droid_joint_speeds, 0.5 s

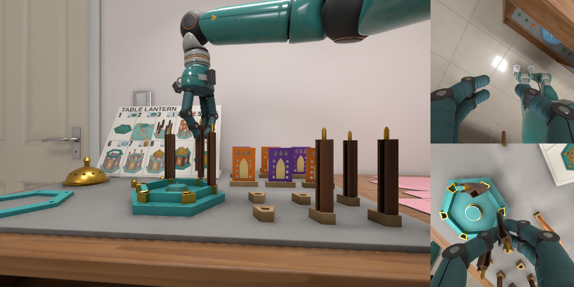R joints 126 57 -82 73 -75 99 -76, 593 -186 150, 1 -4 -100, 49 -87 4, 1, tips 0 -9 144, 12 9 146, -12 9 146. L joints 155 106 -92 122 -54 110 -37, 327 324 235, 0 0 -100, 0 -100 0, 35, tips 0 27 145, 12 -25 146, -12 -25 146. Torso joints 403. Base. Head -25 0. Camera 180 -38 123, 91 -42 0, -42 -91 0

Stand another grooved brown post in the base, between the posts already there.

[0.00, 0.04, -0.01, 0.15, -0.08, -0.07, 0.07, 1.00, 0.000, 0.000, 0.000, 0.000, 0.000, 0.000, 0.000, 0.000, 0.000, 0.00, 0.00, 0.00, 0.00, 0.00, 0.00, 0.00, 0.72, 0.000, 0.000, 0.000, 0.000, 0.000, 0.000, 0.000, 0.000, 0.000, 0.000, 0.000, 0.000, 0.000, 0.00, 0.00]
